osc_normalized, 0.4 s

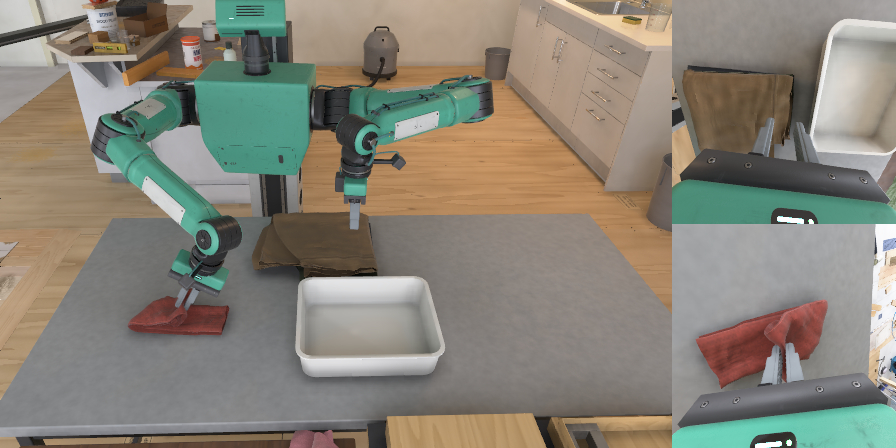R 695 -53 51, 2 -48 -88, 1 -88 48, 7. L 527 311 181, 0 0 -100, 100 0 0, 29. Base. Camera 1509 338 815, -83 -6 -55, -8 100 1

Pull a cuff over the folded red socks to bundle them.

[0.002, -0.113, 0.070, -0.045, 0.009, -0.004, 0.88, 0.000, 0.000, 0.000, 0.000, 0.000, 0.000, 0.47, 0.000, 0.000, 0.000]
